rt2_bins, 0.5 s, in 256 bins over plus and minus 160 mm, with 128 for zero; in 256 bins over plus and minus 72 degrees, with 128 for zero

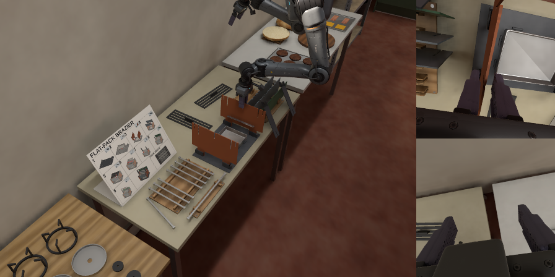R 336 -417 344, 34 -20 -92, -50 -87 0, 94. L 278 224 177, 3 5 -100, 50 86 5, 20. Base. Camera 362 1755 1389, 5 -72 -69, -100 -7 0

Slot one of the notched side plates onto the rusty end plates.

0 128 128 128 128 128 128 0 124 114 153 140 131 70 200 128 128 128
